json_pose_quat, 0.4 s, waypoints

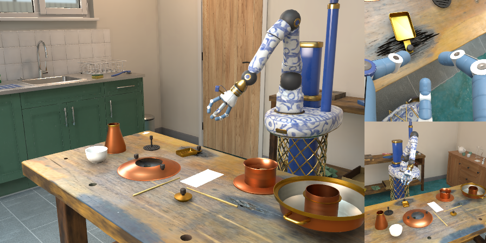R 450 -220 941, 38 -56 -73, -85 -52 -5, 43, tips 0 -31 146, 25 14 146, -25 14 146. Base. Camera 1921 824 1363, -74 -63 -24, -64 77 -2
{"arm": {"position": [0.450, -0.220, 0.941], "rotation": [0.159, 0.807, -0.464, 0.329], "gripper": 0.043, "thumb": [0.000, -0.031, 0.146], "index": [0.025, 0.014, 0.146], "middle": [-0.025, 0.014, 0.146]}, "base": [0.000, 0.000, 0.000]}

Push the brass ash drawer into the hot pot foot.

{"arm": {"position": [0.494, -0.257, 0.827], "rotation": [-0.028, 0.889, -0.392, 0.235], "gripper": 0.048, "thumb": [0.000, -0.033, 0.147], "index": [0.028, 0.016, 0.146], "middle": [-0.028, 0.016, 0.146]}}
